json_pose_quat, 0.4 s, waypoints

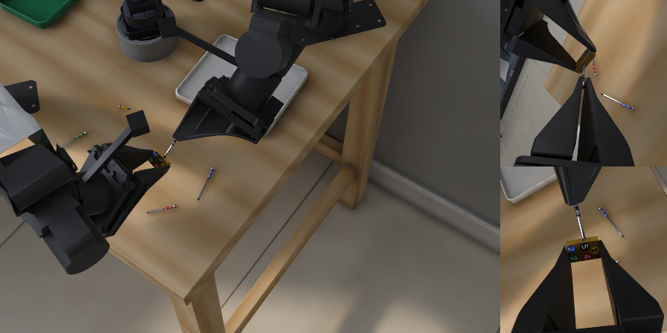R 303 -42 886, -35 62 -70, 90 43 -7, 30. L 287 1 918, 28 -68 -68, -67 37 -64, 4. Camera 826 -34 1676, -51 12 -85, 28 96 -3
{"right": {"position": [0.303, -0.042, 0.886], "rotation": [0.341, -0.503, -0.774, -0.178], "gripper": 0.030}, "left": {"position": [0.287, 0.001, 0.918], "rotation": [0.020, 0.394, -0.828, 0.398], "gripper": 0.004}}

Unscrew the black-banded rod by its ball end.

{"right": {"rotation": [0.344, -0.501, -0.774, -0.179], "gripper": 0.020}, "left": {"position": [0.282, -0.003, 0.915], "rotation": [0.058, 0.458, -0.795, 0.392], "gripper": 0.031}}
